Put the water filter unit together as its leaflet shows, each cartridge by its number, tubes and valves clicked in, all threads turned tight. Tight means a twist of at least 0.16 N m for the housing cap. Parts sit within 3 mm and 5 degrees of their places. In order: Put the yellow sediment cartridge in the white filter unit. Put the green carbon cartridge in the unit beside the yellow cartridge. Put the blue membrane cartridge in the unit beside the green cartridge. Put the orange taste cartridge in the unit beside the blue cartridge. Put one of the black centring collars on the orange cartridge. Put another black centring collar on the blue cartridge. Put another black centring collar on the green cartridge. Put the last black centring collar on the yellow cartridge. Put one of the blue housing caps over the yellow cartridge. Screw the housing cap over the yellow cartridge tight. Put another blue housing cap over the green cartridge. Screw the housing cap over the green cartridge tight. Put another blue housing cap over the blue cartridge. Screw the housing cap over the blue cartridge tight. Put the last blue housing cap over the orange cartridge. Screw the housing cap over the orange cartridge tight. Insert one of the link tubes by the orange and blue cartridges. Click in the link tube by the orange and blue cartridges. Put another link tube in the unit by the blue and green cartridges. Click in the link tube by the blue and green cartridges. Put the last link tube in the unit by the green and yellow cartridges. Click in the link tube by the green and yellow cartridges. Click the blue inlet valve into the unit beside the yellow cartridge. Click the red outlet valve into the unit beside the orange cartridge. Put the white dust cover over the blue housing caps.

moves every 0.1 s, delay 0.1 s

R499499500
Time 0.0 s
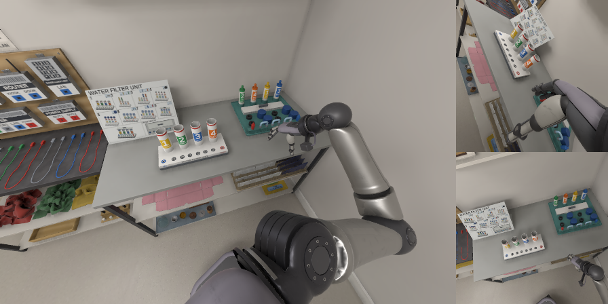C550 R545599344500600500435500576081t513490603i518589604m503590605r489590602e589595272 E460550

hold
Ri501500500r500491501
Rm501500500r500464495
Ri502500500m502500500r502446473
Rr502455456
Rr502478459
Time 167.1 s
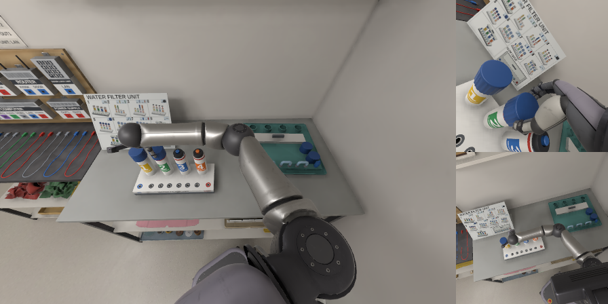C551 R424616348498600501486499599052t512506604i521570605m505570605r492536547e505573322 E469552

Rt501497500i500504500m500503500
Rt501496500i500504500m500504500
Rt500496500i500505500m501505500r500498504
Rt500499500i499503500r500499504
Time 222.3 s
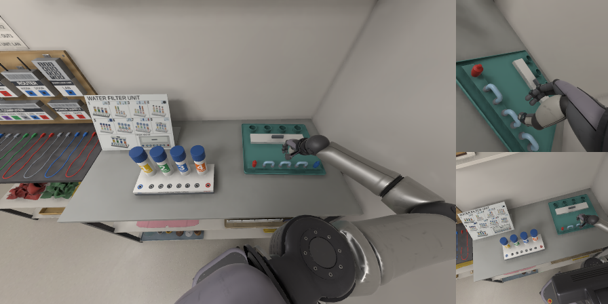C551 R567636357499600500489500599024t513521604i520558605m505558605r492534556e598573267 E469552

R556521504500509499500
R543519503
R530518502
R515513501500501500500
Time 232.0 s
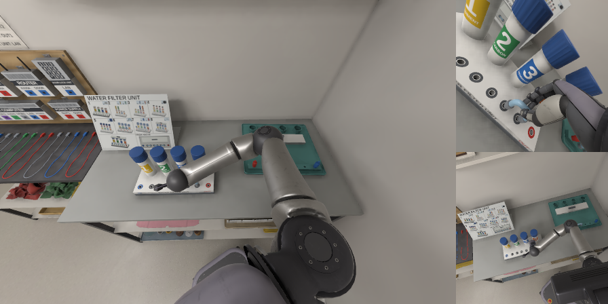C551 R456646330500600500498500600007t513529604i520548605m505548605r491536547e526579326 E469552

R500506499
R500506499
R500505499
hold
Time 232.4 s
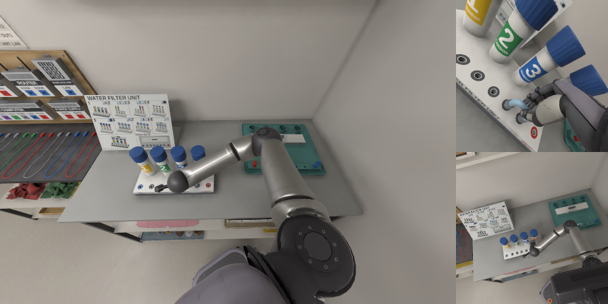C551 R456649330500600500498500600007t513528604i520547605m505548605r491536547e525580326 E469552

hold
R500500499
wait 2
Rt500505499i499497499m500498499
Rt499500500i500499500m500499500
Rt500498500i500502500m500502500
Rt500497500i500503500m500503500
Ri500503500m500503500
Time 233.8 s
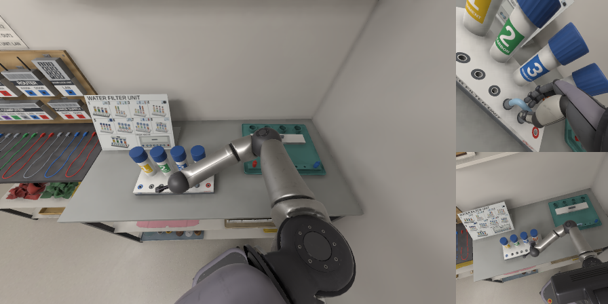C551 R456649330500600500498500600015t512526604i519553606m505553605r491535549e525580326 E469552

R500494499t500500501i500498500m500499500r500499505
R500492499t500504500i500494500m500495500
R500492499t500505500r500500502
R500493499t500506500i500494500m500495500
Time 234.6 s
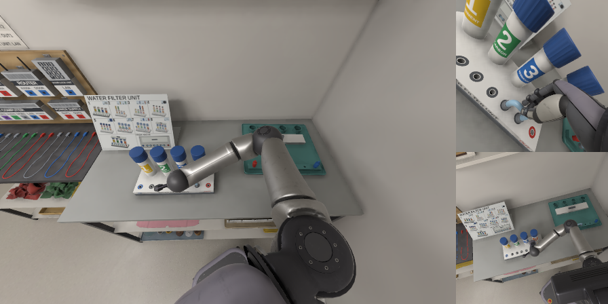C551 R456647330500600500498500600000t513532605i520544606m505546605r492534555e526579326 E469552

R500506499t500505499i499496499m500498499
R500508498t501507497i499495498m500497498r500500498
R500510498
R500512498r500500497
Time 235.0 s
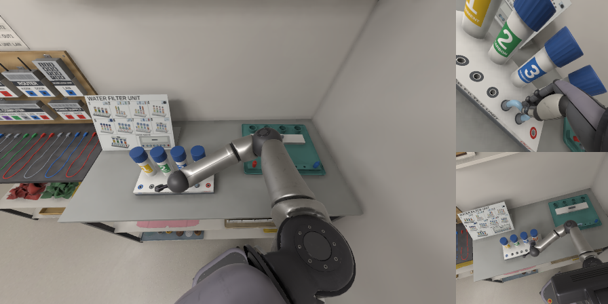C551 R455648330500600500498500600000t512534605i520542605m505545605r492534555e525581326 E469552

R500513498
R500515498
R500517498r500501498
R498501501500500500500
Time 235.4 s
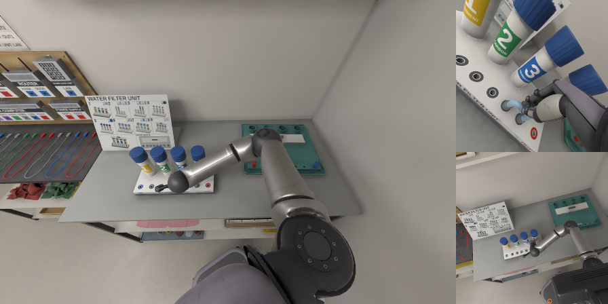C551 R455649331499600501498499600000t512533604i520542605m506545605r492534552e525581326 E469552

hold
hold
Rr500500499
hold
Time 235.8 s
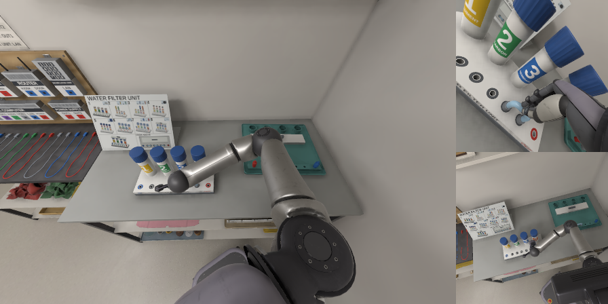C551 R455648331499600501498499600000t512533604i520541605m506543605r492535551e525580326 E469552

hold
R499500500
R499490500t501505499i499499500m500500499r500500501
R499477500t501497499i501507501m500507500r500500503
R500460500t501488501i501514501m500513501r500499505e507482502
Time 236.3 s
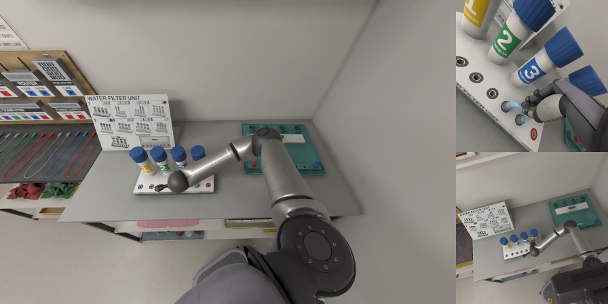C551 R455648331499600501498499600000t512535604i520541605m505543604r492535550e525580326 E469552

R502446499t501486500i501515500m500514501e510477502
R505438499t500489501i499510499e511473502
R507435501i499508499r500500501
R510434502
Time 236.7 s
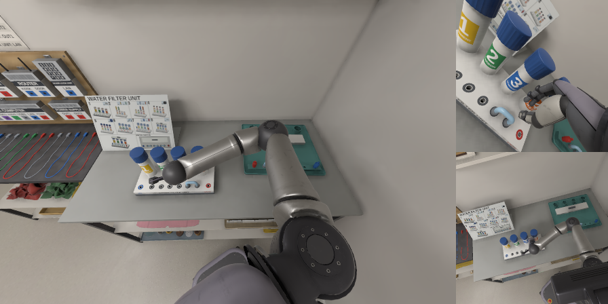C551 R456632331499600501498499600020t513523604i520554606m506557605r492534555e529573326 E469552

R514434503e518471497
R521437504e524475496
R528441506500501499500e530473493
R536450508e538473489
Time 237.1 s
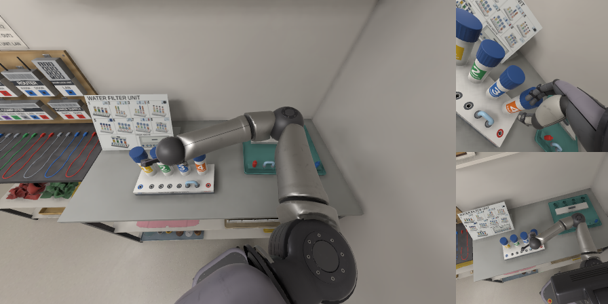C551 R461609332499600501498499600025t513521605i519558605m506558605r492534555e536562326 E469552

R542460509
R549472511
R555484512
R560497513499500499500
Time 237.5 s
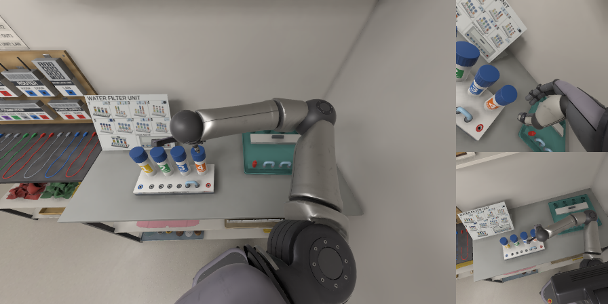C551 R474594336499600501499499600025t513521605i519558605m506558605r492534555e550555322 E469552

R562507514
R561516514
R560522514
R559526513500501499500
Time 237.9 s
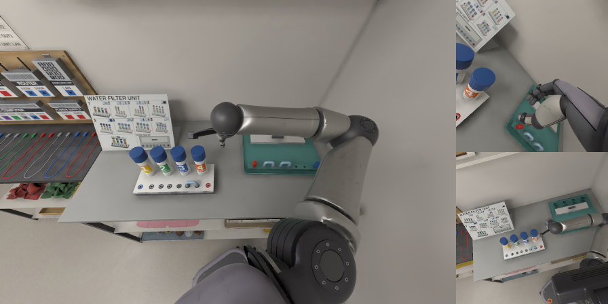C551 R495595341499600500499500600025t513521605i519558605m506558605r492534555e571561312 E469552

R558529513
R556531513
R555533513
R555535513500501500500
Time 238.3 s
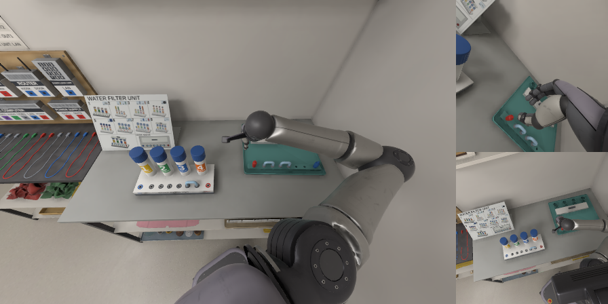C551 R516605346500600500500500600025t513521605i519558605m506558605r492534555e587570296 E469552

R554536512
R554537512
R553538512
R553538512
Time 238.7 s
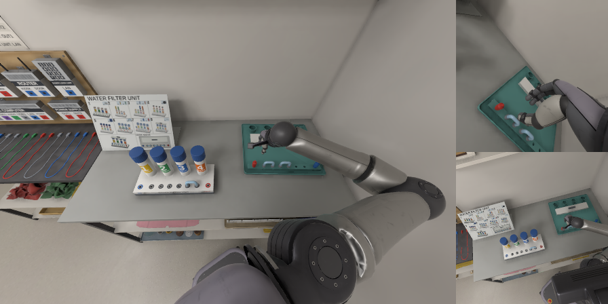C551 R535617351500600500500500600025t513521605i519558605m506558605r492534555e595576281 E469552

R552539512e506494477
R551540512
R550540512
R546539511500501499500
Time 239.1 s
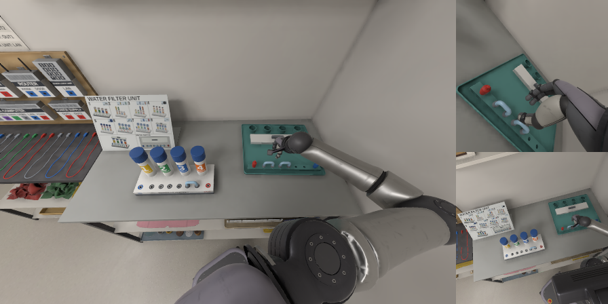C551 R553632355500600500500500600025t513521605i519558605m506558605r492534555e597576272 E469552

R540536510
R529530507
R519523504
R509514502
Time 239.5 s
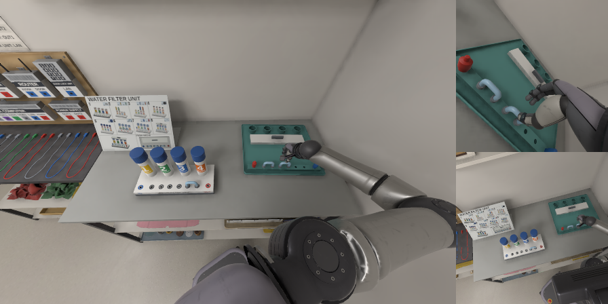C551 R567645359500600499501501600025t513521605i519558605m506558605r492534555e597576271 E469552

hold
hold
hold
hold
hold
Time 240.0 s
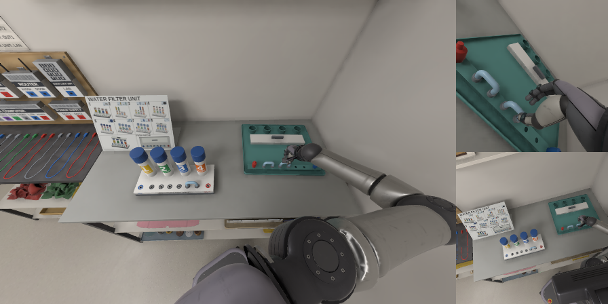C551 R570648360501600500501500600025t513521605i519558605m506558605r492534555e597576272 E469552

hold
hold
R499500500
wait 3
R499505500
R499511500501499501500
R499515500
R499514500
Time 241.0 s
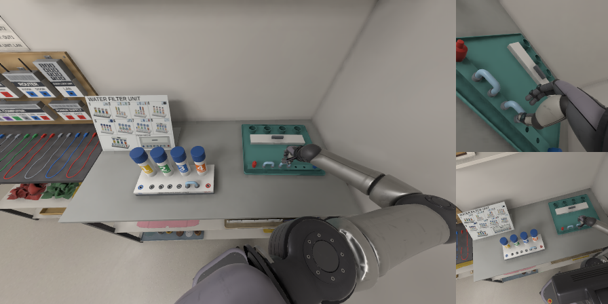C551 R570650360500600500501500600025t513521605i519558605m506558605r492534555e597576273 E469552

R499510500
hold
hold
Rt500506500i500496500m500496500
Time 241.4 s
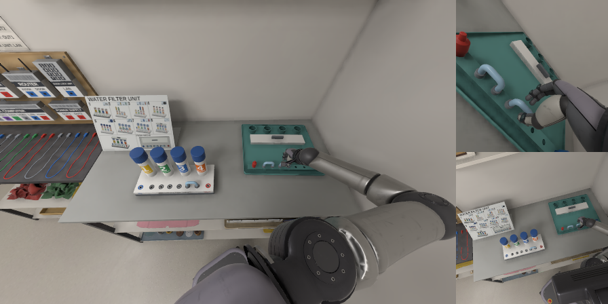C551 R570654360500600500500500600025t513521605i519558605m506558605r492534555e596577274 E469552

Rt500507500i500495500m500495500
Rm500495500
Rt500506500i500495500m500495500
Rt500505500i500495500m500495500
